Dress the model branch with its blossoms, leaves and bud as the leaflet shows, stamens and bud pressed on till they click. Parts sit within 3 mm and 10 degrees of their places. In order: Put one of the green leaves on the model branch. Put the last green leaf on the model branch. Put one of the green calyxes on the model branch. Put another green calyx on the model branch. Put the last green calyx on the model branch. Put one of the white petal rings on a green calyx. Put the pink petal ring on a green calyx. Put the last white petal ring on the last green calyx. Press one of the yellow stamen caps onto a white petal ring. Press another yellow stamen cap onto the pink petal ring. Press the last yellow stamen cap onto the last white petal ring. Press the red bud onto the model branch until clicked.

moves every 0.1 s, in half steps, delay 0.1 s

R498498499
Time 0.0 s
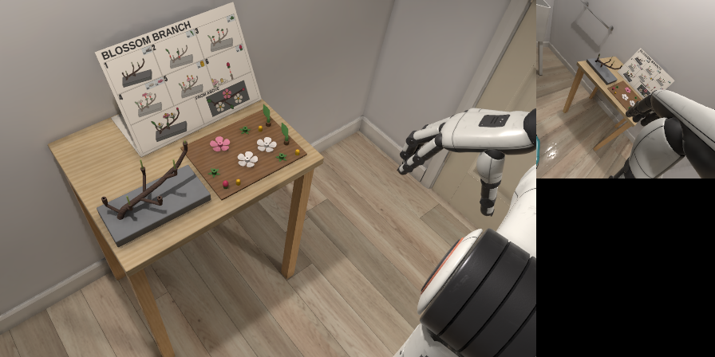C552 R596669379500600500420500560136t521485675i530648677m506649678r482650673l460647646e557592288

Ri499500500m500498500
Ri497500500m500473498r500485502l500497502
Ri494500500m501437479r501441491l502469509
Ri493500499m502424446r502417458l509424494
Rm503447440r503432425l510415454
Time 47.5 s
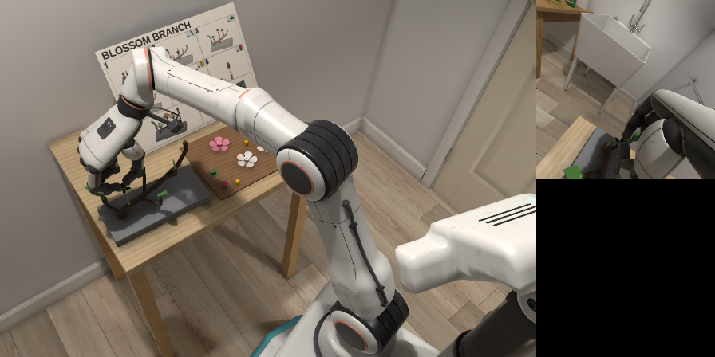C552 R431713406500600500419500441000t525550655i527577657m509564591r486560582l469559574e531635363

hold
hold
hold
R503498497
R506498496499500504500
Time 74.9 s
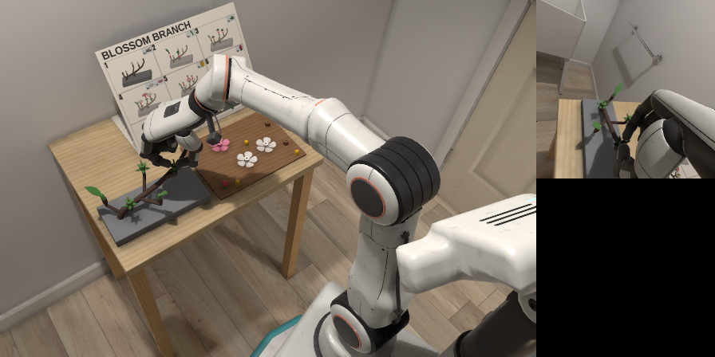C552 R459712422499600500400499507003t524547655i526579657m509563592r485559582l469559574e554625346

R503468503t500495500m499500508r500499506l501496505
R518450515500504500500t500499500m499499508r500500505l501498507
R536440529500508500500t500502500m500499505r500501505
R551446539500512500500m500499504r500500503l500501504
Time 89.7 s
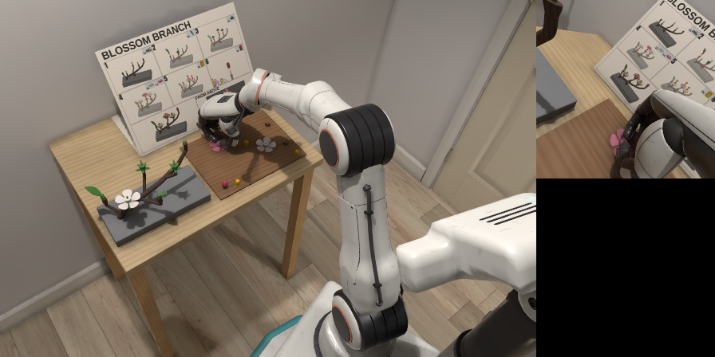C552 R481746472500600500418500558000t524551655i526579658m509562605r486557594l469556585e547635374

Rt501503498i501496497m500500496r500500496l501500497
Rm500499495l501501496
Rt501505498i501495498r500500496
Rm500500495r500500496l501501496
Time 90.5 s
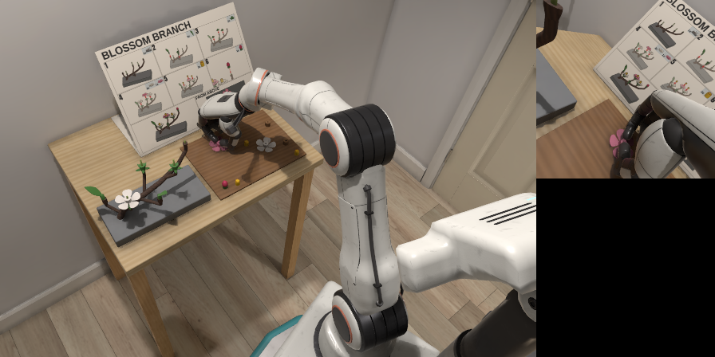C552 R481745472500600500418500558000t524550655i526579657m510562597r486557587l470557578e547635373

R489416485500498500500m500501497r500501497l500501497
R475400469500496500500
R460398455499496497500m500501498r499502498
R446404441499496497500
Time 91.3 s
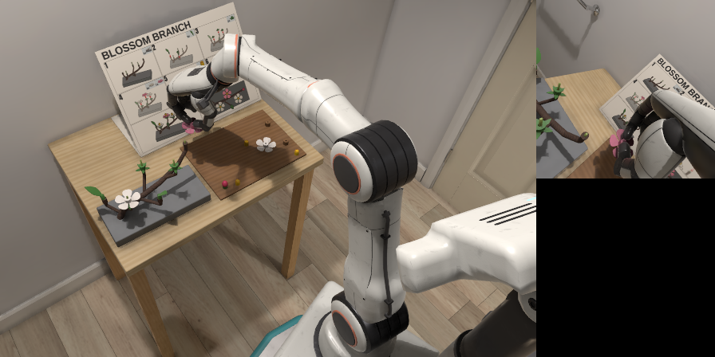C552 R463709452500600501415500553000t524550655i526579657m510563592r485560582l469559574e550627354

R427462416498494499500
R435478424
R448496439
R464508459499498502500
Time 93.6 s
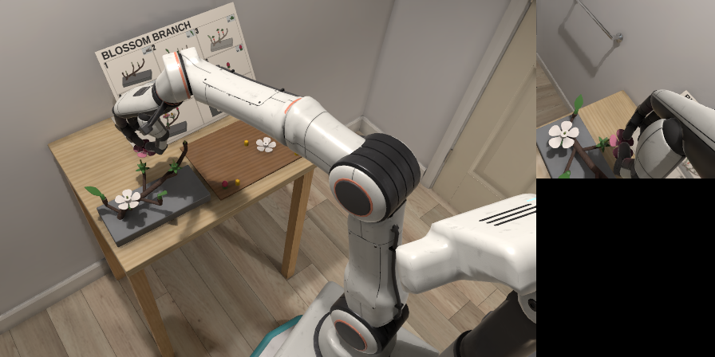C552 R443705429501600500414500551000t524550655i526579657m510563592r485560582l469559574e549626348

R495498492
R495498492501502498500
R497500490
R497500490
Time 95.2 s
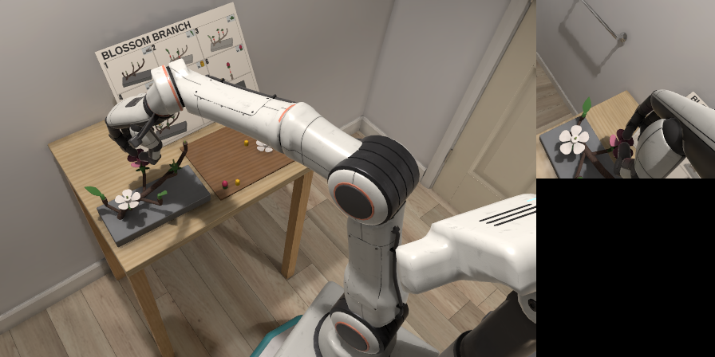C552 R440708424501600500414501552000t524550655i526579657m510563592r485560582l469559574e548626347

R503508499
R502508501
R503510499
R503510499
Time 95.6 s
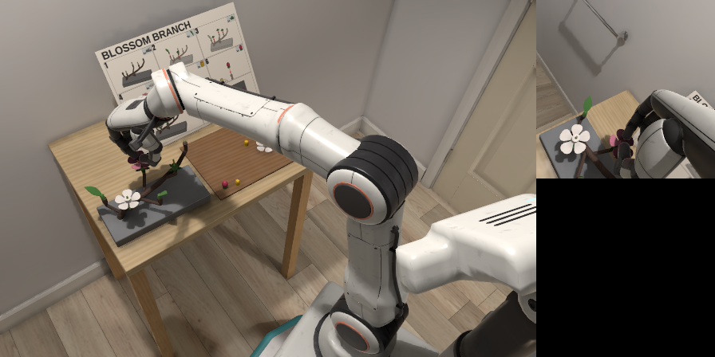C552 R440710424501600500414501552000t524550655i526579657m510563592r485560582l469559574e548626347

R501510498
R500508500
R502504501
R503502499
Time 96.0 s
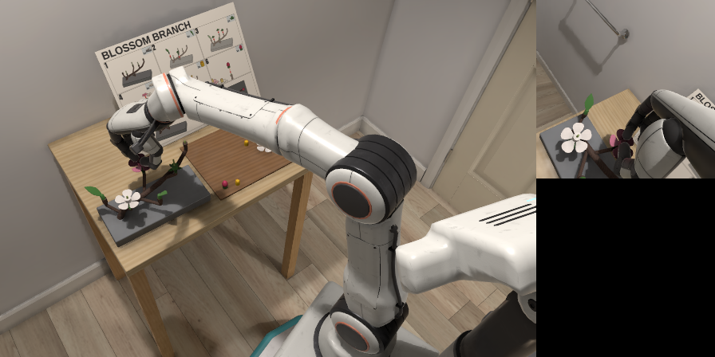C552 R440712424501600500414501552000t524550655i526579657m510563592r485560582l469559574e547626348

hold
hold
hold
Rt500503499i500497499
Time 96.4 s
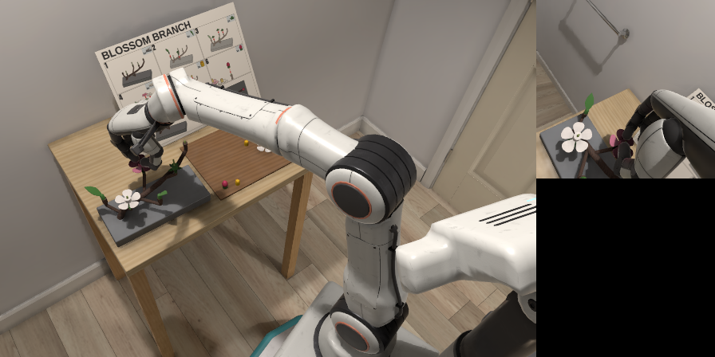C552 R440712424501600500414501552000t524550655i526579658m510563592r485560582l469559574e547626348

Rt500501500i500499500
Rt500499500i500501500
Rt500498500i500502500
Rt500497500i500503500
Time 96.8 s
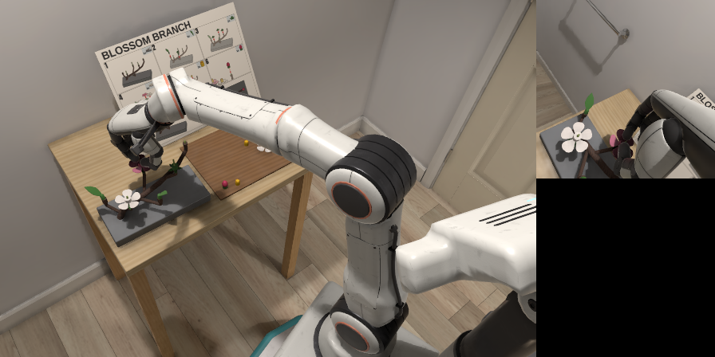C552 R440712424501600500414501552000t524550655i526579658m510563592r485560582l469559574e547626348

R503494499t500494500i499508500m500499505r500499503l501498503
R506484502t501493499i499510499m499499508r500500505l501497504
R512470507t500496499m499499510r500499505l500499503
R534456522m500500508l501497504
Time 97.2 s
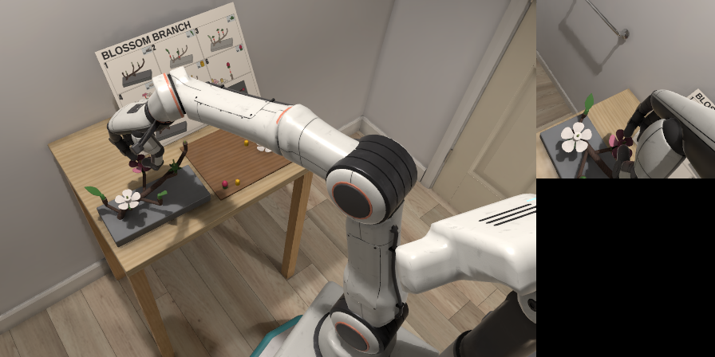C552 R440711424501600500414501552009t524544655i525587657m509562596r486559585l469557576e548626347

R559448536m500500503r500500503l501498504
R581446550500502500500t500501500m500500503r500500503l501498504
R595452560r500500503
R603478565498502499500r500500503l501501502
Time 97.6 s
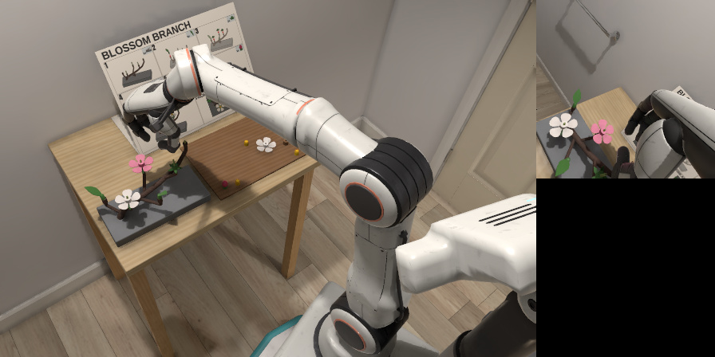C552 R454700433501600501415500552012t524543654i525591657m509562604r486559590l470554582e555625345

R605508568498504499500
R603538567r500499502l500501502
R599558561501504498500
R594572557500504500500r500499501
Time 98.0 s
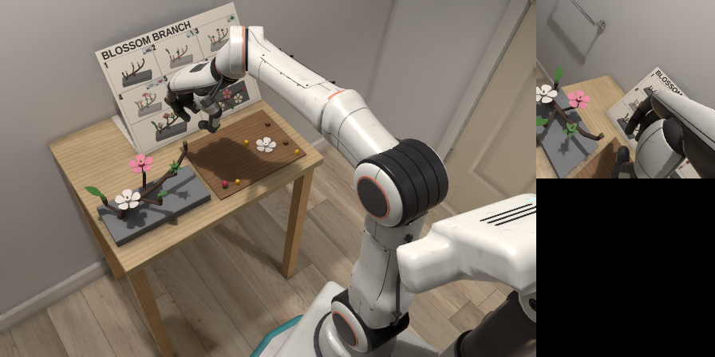C552 R476703448500600500416500554011t524543654i525591657m509561605r486558593l470555584e557625346

R588578555r500499501
R586580554501504498500
R584580554
R587580553
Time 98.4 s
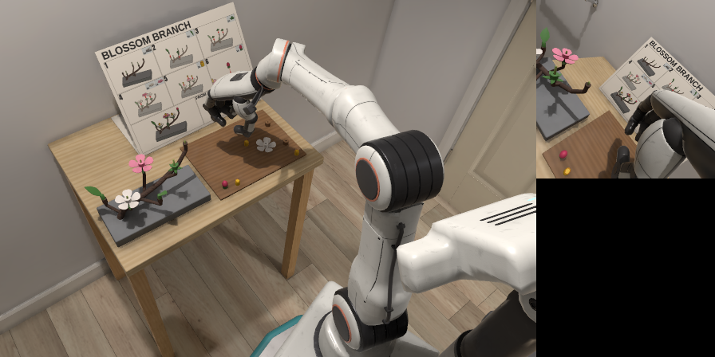C552 R495720460500600500417500556011t524543654i525591657m509561605r486557594l469555584e557626355

R583578551500502500500
R572570542502504501500
R555558534
R535544520
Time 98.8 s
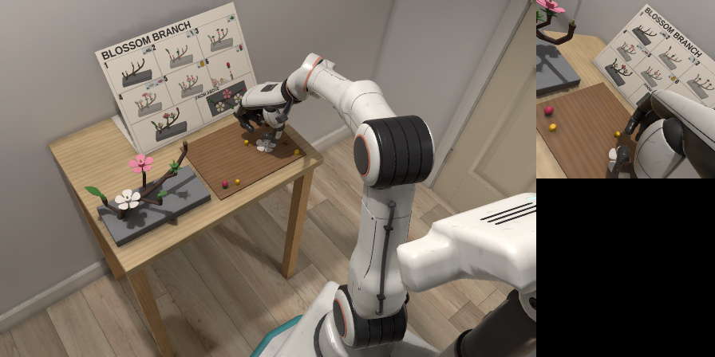C552 R512737471499600500418500557011t524543654i525591657m509561605r486557594l469555584e559630366

R518530509
R506514502
hold
hold
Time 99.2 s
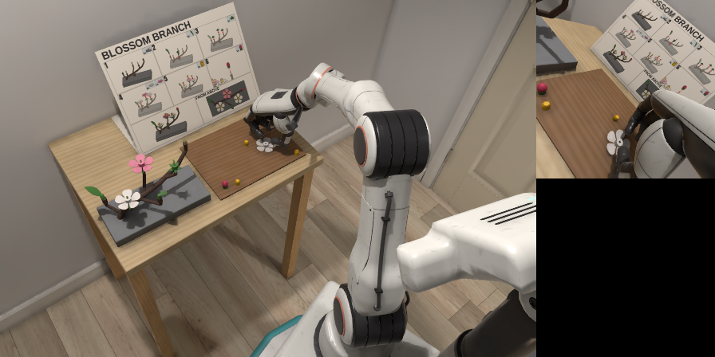C552 R516743473499600500418500557011t524543654i525591657m509561605r486557594l469555584e559631369

hold
hold
hold
R499498497
hold
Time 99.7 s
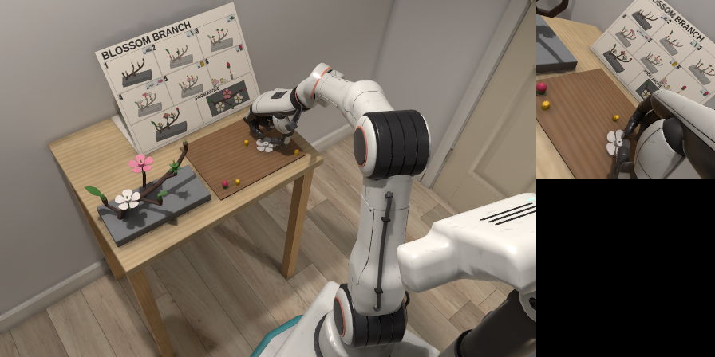C552 R516742473500600500418500558011t524543654i525591657m509561605r486557594l469555584e559631368

R499498497
hold
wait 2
R496508499t500504500i500495500
R494516500
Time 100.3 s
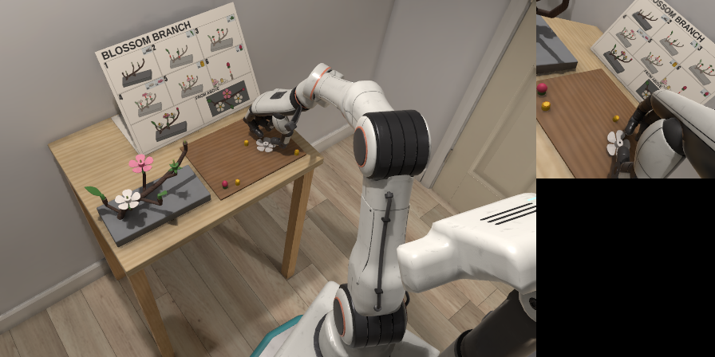C552 R516742473500600500418500558011t524543654i525591657m509561605r486557594l469555584e559631368

R494518500t500504500i500495500
R496514499500500500500t500503500i501494500
R499508497
Rt500502500i501494500
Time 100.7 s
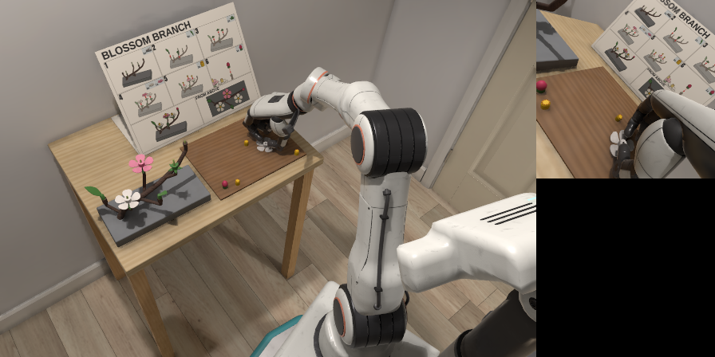C552 R514746473500600500418500558004t524548655i525585657m509561605r486557594l469555584e558632370

R500498500t500503500i500494500
Rt500503500i500494500
Rt500499500i500498499
Rt500502499i500497498m500500499r500500499l501501499
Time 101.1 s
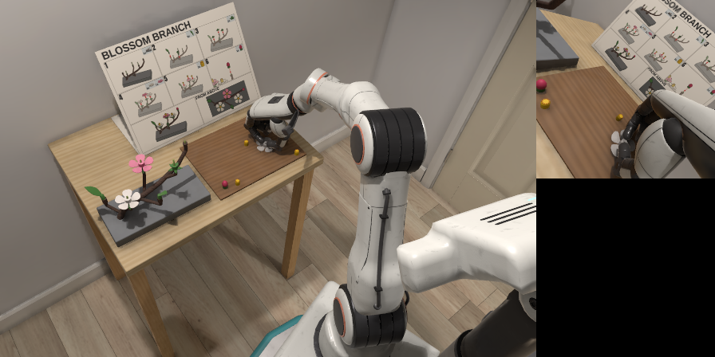C552 R514747473500600500418500558000t524550655i526579658m509561605r486557594l469555584e558632371

Rt500504498i501496497m500500496r500500496l501501496
Rm500500495
Rt501505498i501495498m500500495r500500496l501501496
Rt500504498i500497498m500500495r500500496l501501497
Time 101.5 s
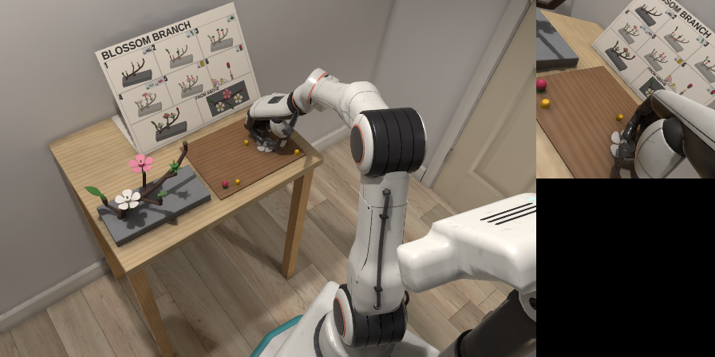C552 R514747473500600500418500558000t524549655i526578657m509562601r486557590l470556581e558632371

R501496498t500503499i500497499m500500496r500501496l500501497
R499486497m500501497
R495470496m500501499r500502498
R482452485500496500500r500501499
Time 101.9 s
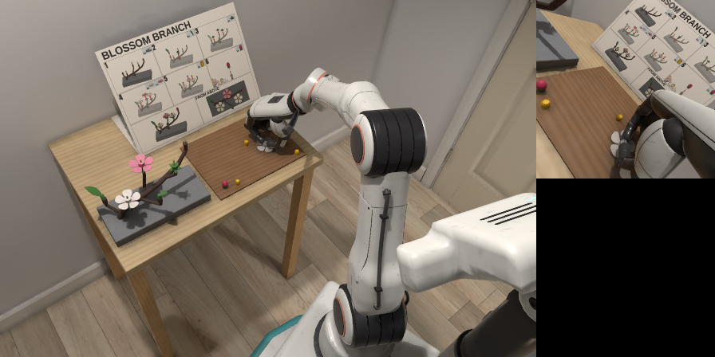C552 R514745473500600500418500558000t524549655i526578658m509562596r486558586l470557577e558631369

R467438470500492500500
R448426457500488500500
R437420446498484499500
R432416444498480499500
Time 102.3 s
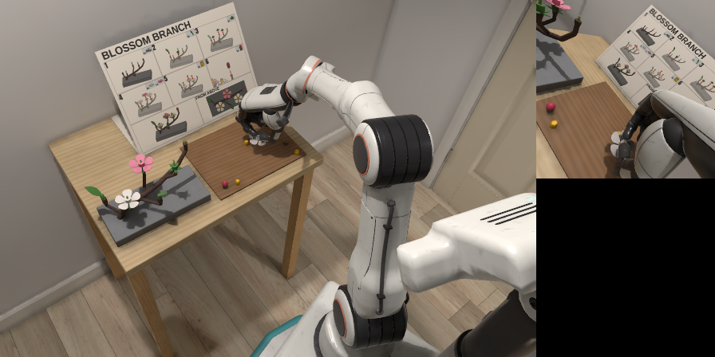C552 R505731466500600501414500552000t524549655i526578658m509563596r486558585l469557577e558627359

R430414443498478499500t500504498i501496498
R430416441497476501500m500500499r499501499
R429420441497476501500t500505498i501495498m500500498r499501498l500500498
R425426439497476501500m500500497r500501497l500501498
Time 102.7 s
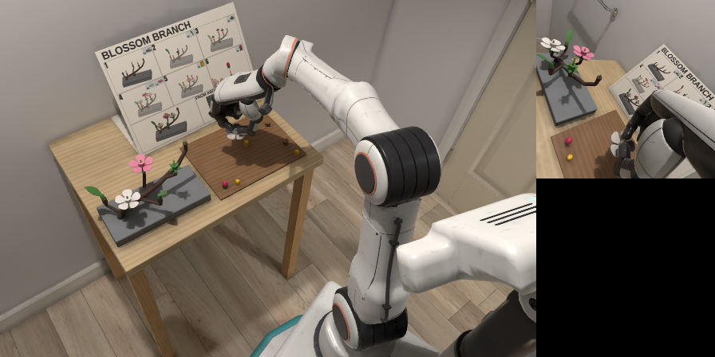C552 R490713453500600501407500536000t524550655i526578658m509563595r486559585l469557577e557626351

R422434436497478501500i501495497l501501498
R419448432499480502500m500501498r500501498
R418464430499480502500l501500499
R426484437497484501500
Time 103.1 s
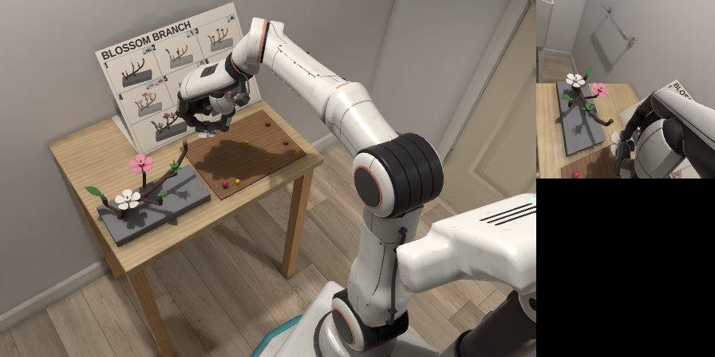C552 R472700439500600501402500521000t524550655i526578658m509563592r486560582l470558575e556625348

R440500449497490501500
R459508467497494501500
R477510481
R492508493499498504500
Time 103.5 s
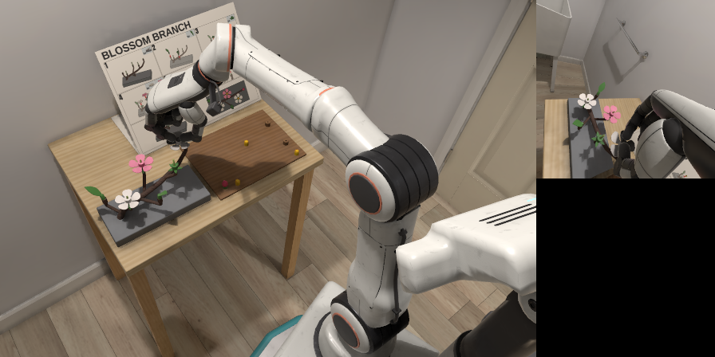C552 R461700430501600501401501514000t524550655i526578658m509564592r486560582l470558574e554625348

Rt500504498i500496498m500499501
Ri500497498m500499502r500500502l500500502
Rm500499503r500499503l500499502
Rm500500503l501499502
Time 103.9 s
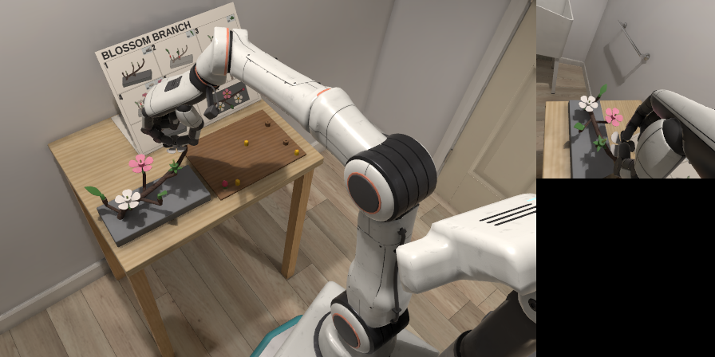C552 R460701429500600500401500513000t524550655i526578657m509563593r486560583l469558575e554625348

hold
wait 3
R503500499
R502500494500498500500
R502500490
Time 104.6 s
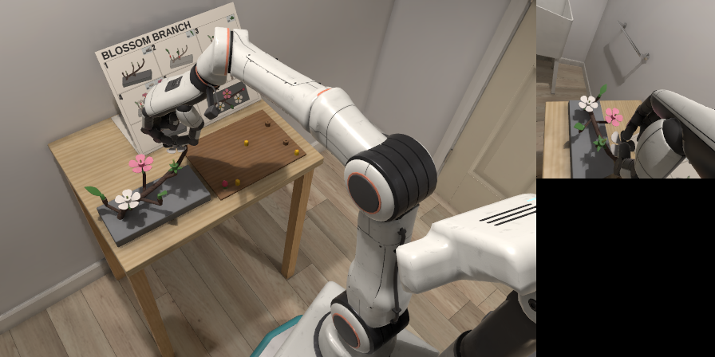C552 R460701429500600500401500513000t524550655i526578657m509563595r486559585l470557577e554625348

R501500487499498502500
R500500489499498502500
R501498492500498500500
R500498489500496500500
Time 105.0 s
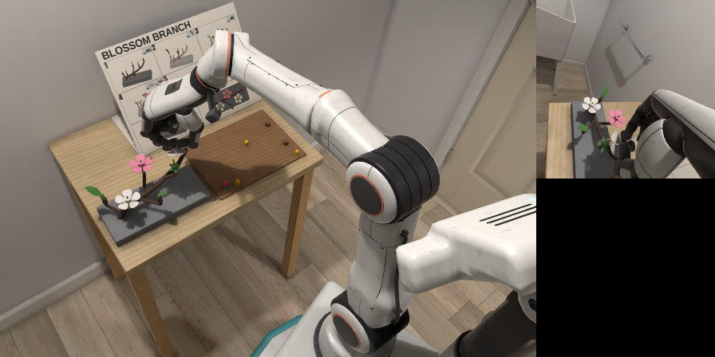C552 R460701427499600500401499511000t524550655i526578657m509563595r486559585l470557577e555625347

R500500489499496502500
R502500490
R502500490499498502500
R500500489
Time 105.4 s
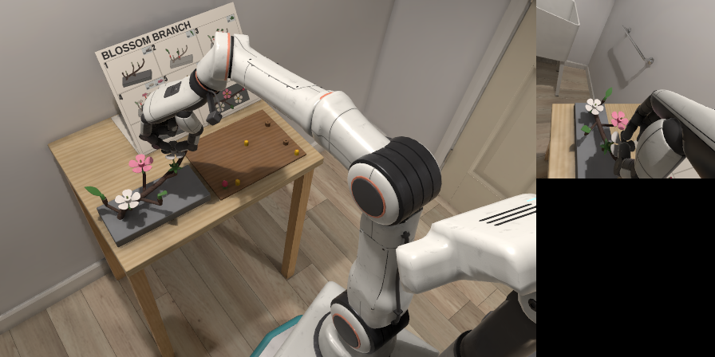C552 R460701424498600499400499509000t524550655i526578657m509563595r486559585l470557577e555625346

R500500489
R502502490
R502504490
R501504492
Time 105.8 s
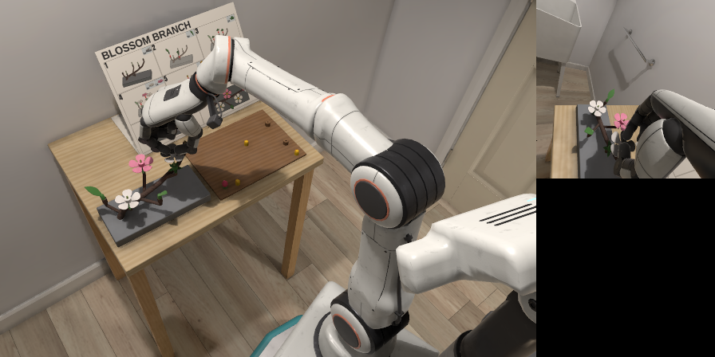C552 R460702423498600499400498509000t524550655i526578657m509563595r486559585l470557577e556625345

R500504494
R500506496
R501504498
R500502500
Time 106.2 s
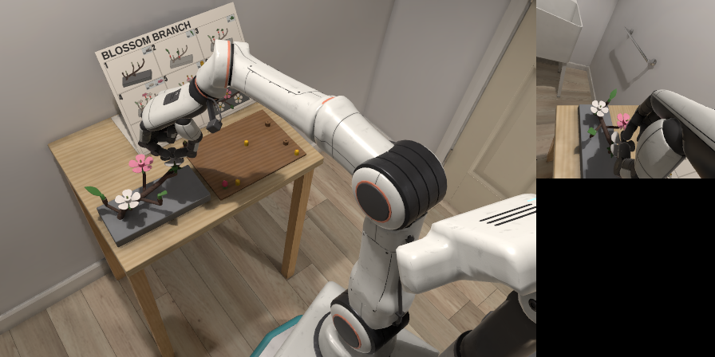C552 R459704421498600499400498509000t524550655i526578657m509563595r486559585l470557577e556625344

R502502501
R500504500
R500504500
R503506499
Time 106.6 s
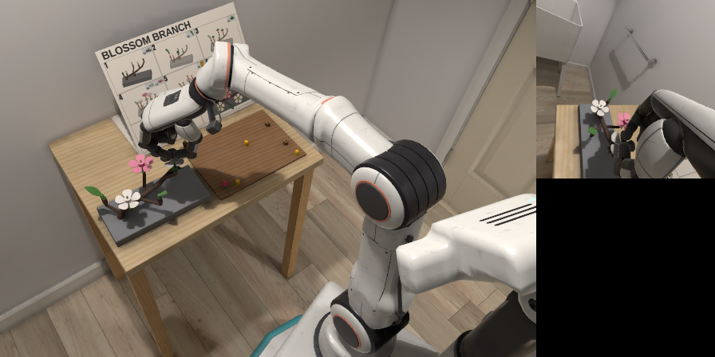C552 R459704421498600499400498509000t524550655i526578657m509563595r486559585l470557577e556625345

R503508499
R503510499
R500510500
R500510500
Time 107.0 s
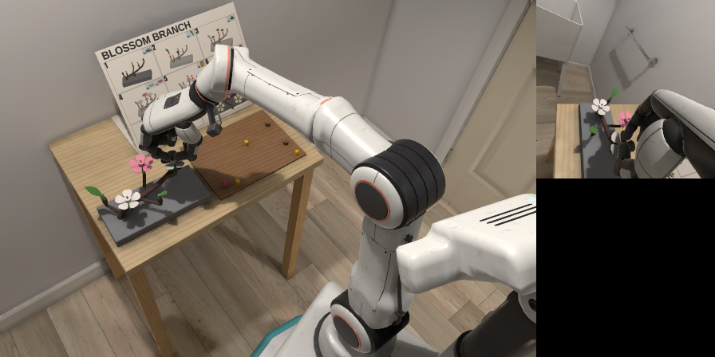C552 R459706421498600499400498509000t524550655i526578657m509563595r486559585l470557577e556625345

R502510501
R503508499
R503504499
R501502498
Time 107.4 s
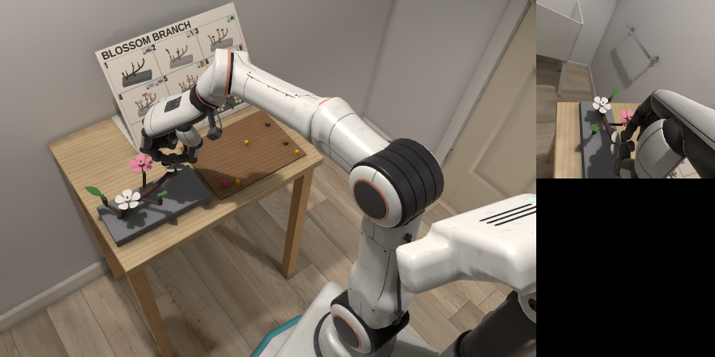C552 R459709421498600499400498509000t524550655i526578657m509563595r486559585l470557577e555625345

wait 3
Rt500502499i500498499l500500501
Rt500501500i500499500l500500501
Rt500499500i500501500l500500499
Rt500498500i500502500l500500499
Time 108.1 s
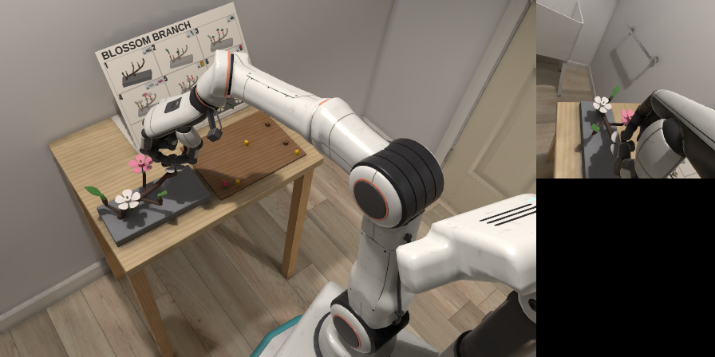C552 R459709421498600499400498509000t524550655i526578658m509563595r486559585l469557577e555625345

Rt500497500i500503500
R502496501t500494500i499508500m500500503r500500503l501500502
R504486501t500490500i498512499r500498504l500500504
R511476504i498511499m499501505r500497505l500500504
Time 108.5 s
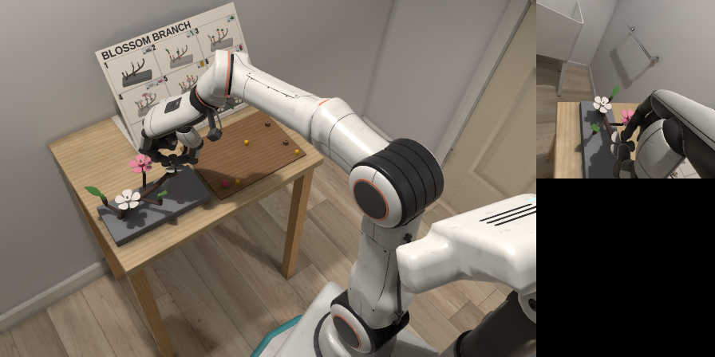C552 R459709421498600499400498509005t524546655i526583657m509563596r486559585l469557577e555625345

R532472512500506500500t500497500m499500503r500498504
R555472525501512498500i500502500m500500503r500500503l500500502
R576474536501516498500m500500503r500501502l501500502
R588484540501520498500m500500503r500501502
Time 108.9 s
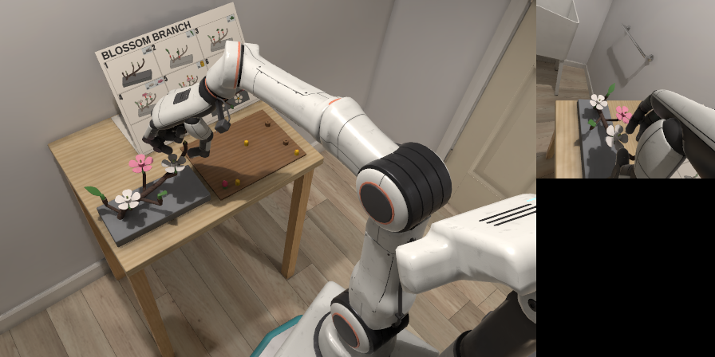C552 R466704424498600500401498513017t524539655i524593657m509563601r486556591l469557581e558624343

R588512540499526497500l501499502
R578544536499528497500m500499502r500500501
R564578529501528498500r500500501
R552598522501530496500l500499501
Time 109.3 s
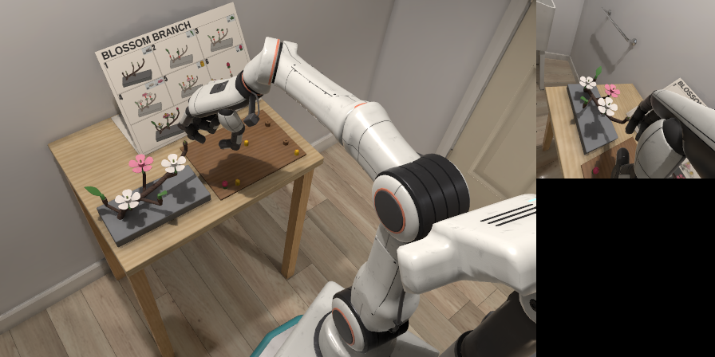C552 R484706433498600499405499531017t524540655i524593657m509562604r486557593l470556584e562624338

R539606517501530496500
R533606515503528497500
R528594511503522497500
R521576508503514499500
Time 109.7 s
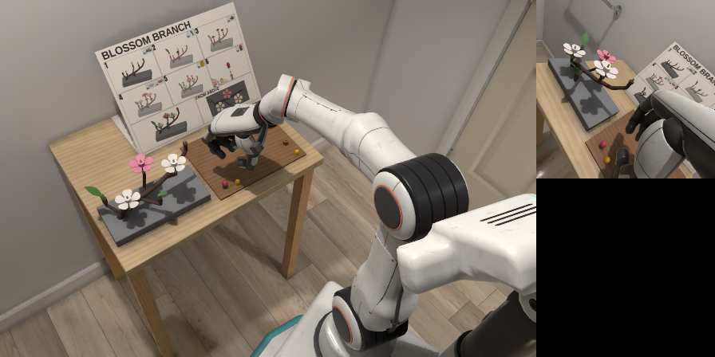C552 R493728438499600499414500551016t524540655i524594657m509562605r486557594l470555585e562624339

R511554504503508499500
R506534500
R503516499503502499500
hold
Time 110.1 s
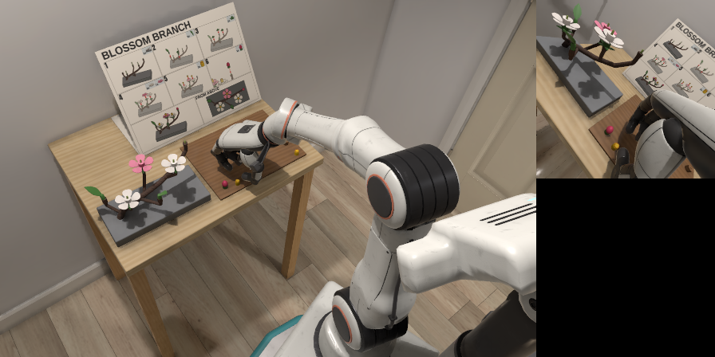C552 R496741439500600499418500557016t524540655i524593657m509562605r486557594l470555585e560624344

hold
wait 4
R500498500
hold
hold
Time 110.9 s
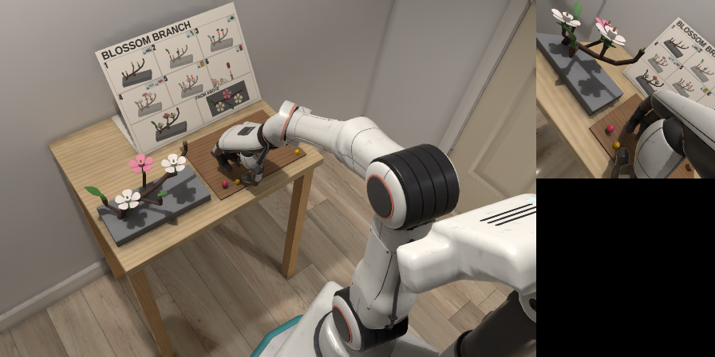C552 R496742439500600500418500558016t524540655i524593657m509562605r486557594l470555585e560624343

hold
R499508497t500505500i500495500
R498516495
R498520495i500495500
R500518496i501495500
